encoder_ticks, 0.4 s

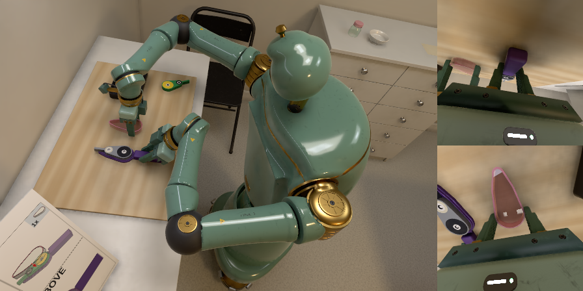R joints 112 43 -95 102 -120 108 39, 535 -206 24, 0 -1 -100, -26 -97 1, 57. L joints 102 4 -93 111 80 -111 129, 506 -83 28, 65 -16 -74, 25 97 0, 27. Torso joints 195. Base. Camera 499 437 791, -24 -56 -79, -97 20 16
3320,2542,969,3210,682,3277,2490,57,3206,2095,995,3311,2956,787,3512,27,195,0,0,2048

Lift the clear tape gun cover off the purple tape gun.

3317,2546,972,3214,682,3272,2493,72,3207,2094,995,3311,2955,786,3513,0,195,0,0,2048
